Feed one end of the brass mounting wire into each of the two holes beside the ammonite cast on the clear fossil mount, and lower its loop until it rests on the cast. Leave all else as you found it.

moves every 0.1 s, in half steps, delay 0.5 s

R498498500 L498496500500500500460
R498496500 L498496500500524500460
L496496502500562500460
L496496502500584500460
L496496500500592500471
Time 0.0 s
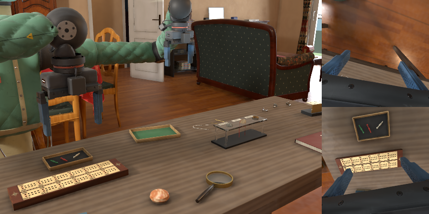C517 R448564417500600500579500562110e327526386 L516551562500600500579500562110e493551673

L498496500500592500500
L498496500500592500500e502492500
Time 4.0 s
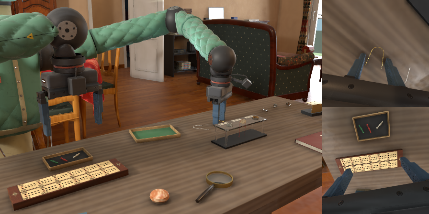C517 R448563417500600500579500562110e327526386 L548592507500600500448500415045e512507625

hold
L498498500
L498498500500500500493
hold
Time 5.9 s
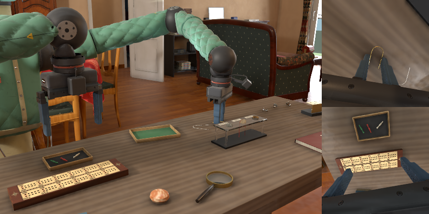C517 R449563417500600500579500561110e327526386 L548592507500600500448500415027e512507625

R576480531498536498460 L511434481475510480500
R576480529498536498460 L518438469473510478500
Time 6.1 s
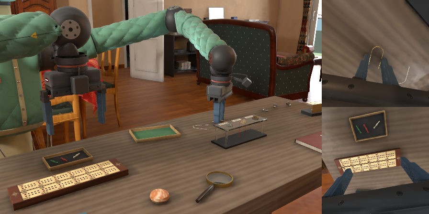C517 R455562419499600500585501552087e332525388 L548588506501600498448499415027e511507626

R576482529500536500470 L523448462473510478500
R574480529500536500500e585490552 L525458458473510478500e504514498
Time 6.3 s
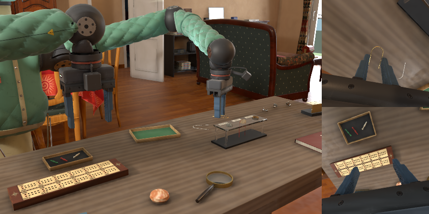C517 R463560423499600500592501540060e340524391 L548581505506599491445496416027e510507631

R574480531498536498500e580488554 L527464456473508478500
R566482529498530498500e571494551 L525472462475508480500
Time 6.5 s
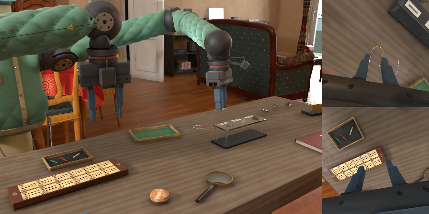C517 R470559425499600500595501530030e348521395 L550576504511598483442493419027e509508635

R553484522500522498500e565496547 L518478467479506482500
R527490512500512498500 L509488481489504489500
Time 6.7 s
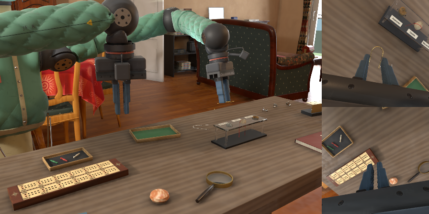C517 R479557429499600500599501516000e357520400 L552570499519594473438490422027e508508636

hold
hold
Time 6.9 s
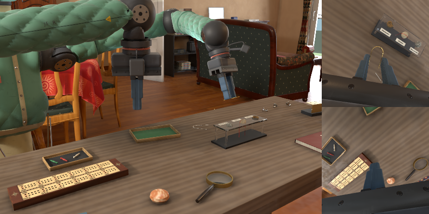C517 R487555432499600500600501502000e365517405 L556567494525590463435487425027e509510637

R496496500
hold
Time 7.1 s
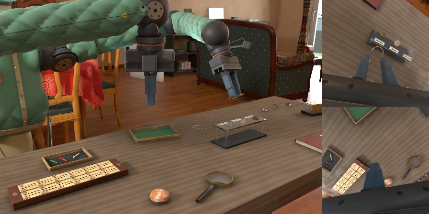C517 R494554435499600500600501493000e371516410 L559565491530585456432486428027e509511638

hold
R496496500 L496496502
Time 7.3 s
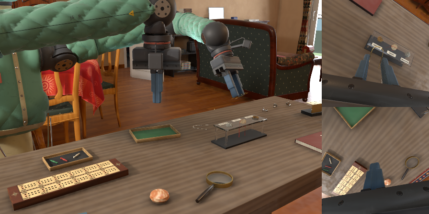C517 R495553435500600500600500492000e372516410 L559564490531583454431486428027e509511637

R494494500
hold
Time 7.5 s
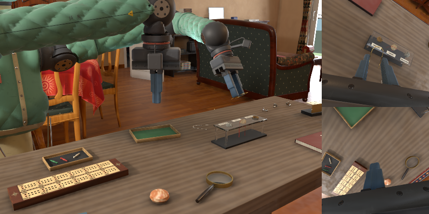C517 R495553435500600500600500492000e371516410 L559564490531583454432486428027e509511638

hold
hold
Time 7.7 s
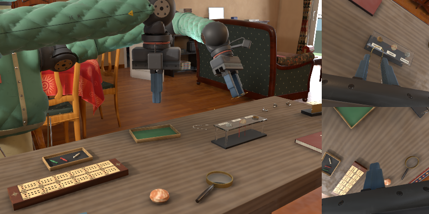C517 R495553436500600500600500492000e372516410 L559564490531583454432486428027e509511638

R517500509502510496500 L503494492492502493500
R541502517505520490500 L507492482485504485500
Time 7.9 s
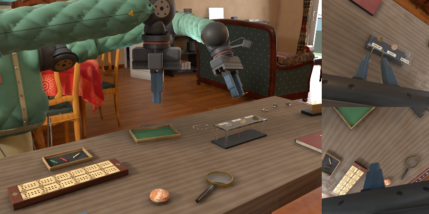C517 R495553435500600500600500492000e371516410 L559564490531583454432486428027e509511638

R558506524507526488500 L516492477481506481500
R570508529509530487500 L518490471477506478500
R574510529509532485500e553522544 L518490469476506476500
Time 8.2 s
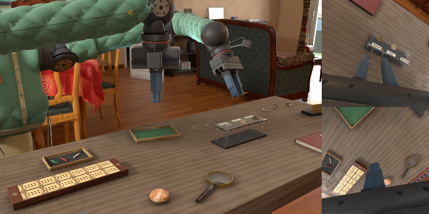C517 R495553435500600500600500492000e371516410 L559564490531583454432486428027e509511638

R572510529511532485500e555520546 L518488467476508474500
R574508531513532485500e557524550 L518488467476508474500
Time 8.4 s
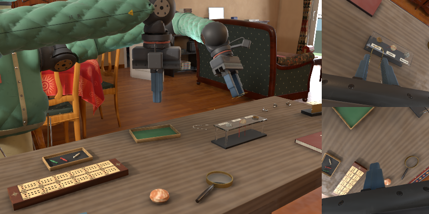C517 R499553437503600502599497484000e374517412 L560564488534579449430486430027e509512639

R574510531513532485500 L518490467476506474500e508498478
R574510529513532487500 L518496469476504474500e508494474
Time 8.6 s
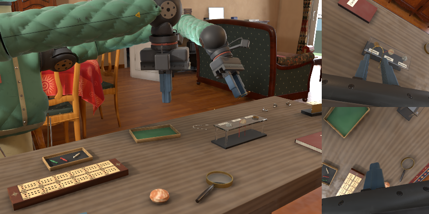C517 R505554439507600504597494476000e379519416 L562563486538574444428486432027e509514639

R574510529515532487500 L514496469478504474500e512514475
R572512529515530487500 L505510484478504476500e513544487
